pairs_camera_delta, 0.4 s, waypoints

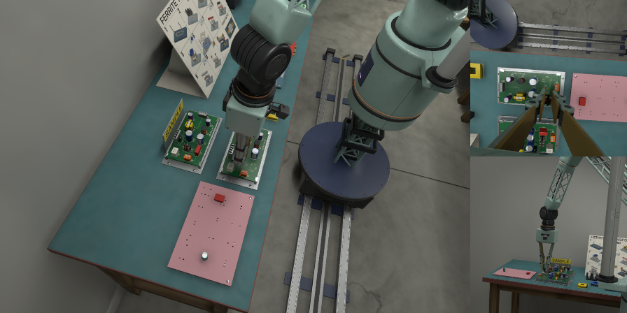R 17 -4 838, -9 55 83, -33 77 -55, 16. Base. Camera 772, 7 -55 -84

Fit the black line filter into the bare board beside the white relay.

position x=+17 y=+5 z=+15 rotation rx=+1.0 ry=-1.4 rz=-3.5 grip=-16 | base forward=+0 left=+1 turn_left=+0.0
